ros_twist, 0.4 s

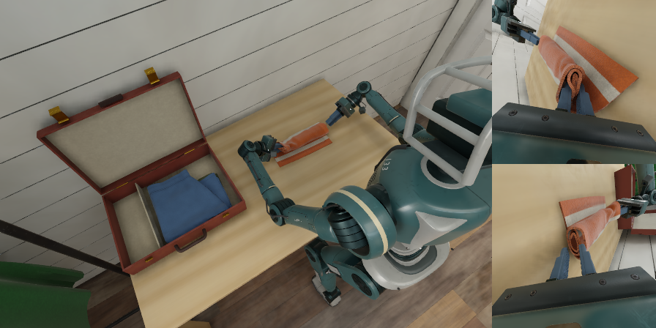R 539 -178 39, 1 82 -57, 7 57 82, 20. L 540 102 37, -1 -83 -55, -27 54 -80, 10. Base. Camera -37 514 1006, 51 -20 -84, -49 -87 -9

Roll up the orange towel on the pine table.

right_twist: {linear: {x: 0.000, y: -0.039, z: 0.038}, angular: {x: 0.00, y: 0.25, z: -0.17}}
right_gripper: {position: 0.024}
left_twist: {linear: {x: 0.000, y: 0.000, z: 0.000}, angular: {x: 0.00, y: 0.00, z: 0.00}}
left_gripper: {position: 0.008}
cmd_vel: {linear: {x: 0.000, y: 0.000}, angular: {z: 0.000}}
